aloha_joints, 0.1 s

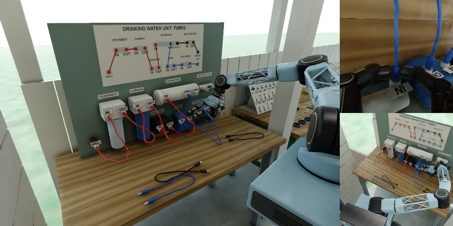R joints 70 80 72 85 -53 58 -79, 767 -288 80, 20 41 -89, 12 89 44, 7, tips 0 -17 156, 30 126 156, 0 14 159, -30 124 157. Torso joints 535. Base. Camera 8 627 636, 71 -58 -39, -64 -76 -3
[1.217, 1.390, 1.250, 1.482, -0.917, 1.015, -1.382, 0.05, 0.000, -0.017, 0.156, 0.030, 0.126, 0.156, 0.000, 0.014, 0.159, -0.030, 0.124, 0.157, 0.535, 0.000, 0.000, 0.000]

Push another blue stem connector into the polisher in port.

[1.216, 1.390, 1.246, 1.484, -0.914, 1.015, -1.384, 0.00, 0.000, -0.002, 0.148, 0.030, 0.129, 0.152, 0.000, -0.011, 0.144, -0.030, 0.127, 0.155, 0.535, 0.000, 0.000, 0.000]
